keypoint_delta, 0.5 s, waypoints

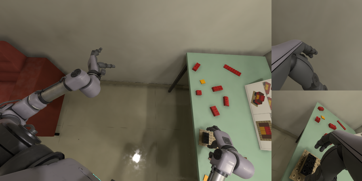R 421 767 9, 0 100 0, 25 0 97, 74, tips 15 2 124, 25 91 126, 5 92 125, -11 40 66, -27 38 59. L -163 585 419, 51 56 66, 65 25 -72, 96, tips 15 12 123, 26 -106 124, 5 -106 125, -16 -106 122, -40 -102 103. Base. Camera 832, 0 93 36, 100 0 0

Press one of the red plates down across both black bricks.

R500494500501500504499501496t500500500i500501500m500500500r500500500l500500500 L500500500t500500500i500500500m500500500l500500500 B500500502
